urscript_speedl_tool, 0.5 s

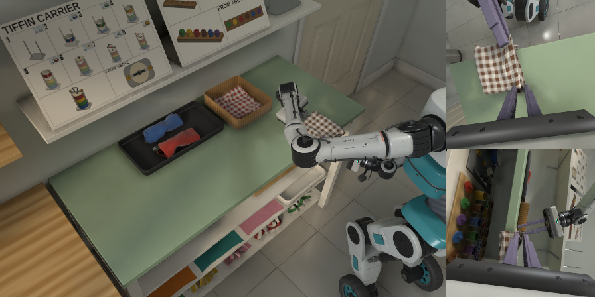R 412 1141 1081, -83 0 56, 0 -100 0, 13. L 311 1137 1163, 28 93 25, -70 38 -61, 20. Base. Camera 1942, 0 74 67, 100 0 0

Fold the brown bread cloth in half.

speedl(in_tool([0.001, 0.000, -0.016, 0.00, 0.00, 0.00]), a=5) # right
rq_move(230) # right
speedl(in_tool([0.001, 0.011, -0.019, 0.00, 0.00, 0.00]), a=5) # left
rq_move(208) # left
set_base([0.000, 0.000, 0.000])
